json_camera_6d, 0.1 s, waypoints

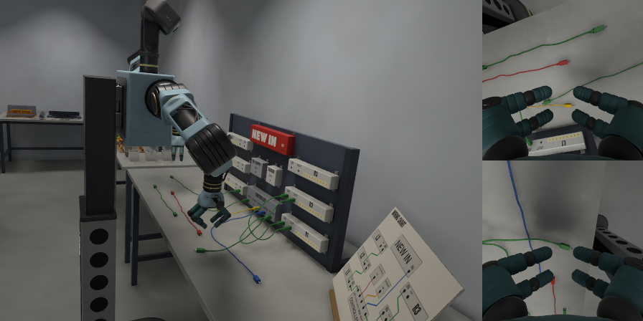R -109 222 1141, -11 96 25, -90 1 -44, 24, tips 19 -20 109, 19 20 109, -19 20 109, -19 -20 109. L -315 6 1709, -7 97 22, -15 -23 96, 24, tips 19 20 109, 19 -20 109, -19 -20 109, -19 20 109. Base. Camera 589, 9 -97 -22
{"right": {"position": [-0.109, 0.222, 1.141], "rotation": [0.429, 0.276, -0.860, -0.896, 0.010, -0.444], "gripper": 0.024, "thumb": [0.019, -0.020, 0.109], "index": [0.019, 0.020, 0.109], "middle": [-0.019, 0.020, 0.109], "ring": [-0.019, -0.020, 0.109]}, "left": {"position": [-0.315, 0.006, 1.709], "rotation": [-0.986, -0.029, -0.163, -0.152, -0.230, 0.961], "gripper": 0.024, "thumb": [0.019, 0.020, 0.109], "index": [0.019, -0.020, 0.109], "middle": [-0.019, -0.020, 0.109], "ring": [-0.019, 0.020, 0.109]}, "base": [0.000, 0.000, 0.000]}

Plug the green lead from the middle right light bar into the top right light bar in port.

{"right": {"position": [-0.110, 0.236, 1.150], "rotation": [0.582, 0.263, -0.770, -0.806, 0.059, -0.589], "gripper": 0.025, "thumb": [0.019, -0.020, 0.109], "index": [0.019, 0.021, 0.109], "middle": [-0.019, 0.021, 0.109], "ring": [-0.019, -0.021, 0.109]}, "left": {"position": [-0.315, 0.005, 1.709], "rotation": [-0.986, -0.033, -0.166, -0.154, -0.232, 0.960], "gripper": 0.024, "thumb": [0.019, 0.020, 0.109], "index": [0.019, -0.021, 0.108], "middle": [-0.019, -0.021, 0.109], "ring": [-0.019, 0.021, 0.109]}, "base": [0.001, 0.000, 0.000]}
